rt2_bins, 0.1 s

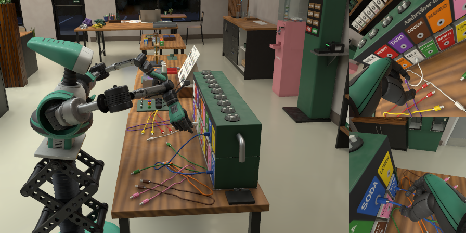R 607 -140 235, 56 9 -83, -11 -98 -19, 14, tips 15 26 124, 15 67 125, 6 44 74, -10 40 66, -21 40 59. L 477 328 261, 0 -1 -100, -99 -17 0, 13, tips 15 -27 124, 15 -67 126, 6 -43 74, -10 -41 66, -22 -40 59. Base. Camera 458 -1655 875, 5 93 -36, 100 -6 -2

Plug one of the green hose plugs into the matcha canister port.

0 128 128 128 128 128 128 219 128 128 128 128 128 128 128 128 128 128 128 128 128 128 128 128 128 128 128 128 128 219 128 128 128 128 128 128 128 128 128 128 128 128 128 128 128 128 130 128
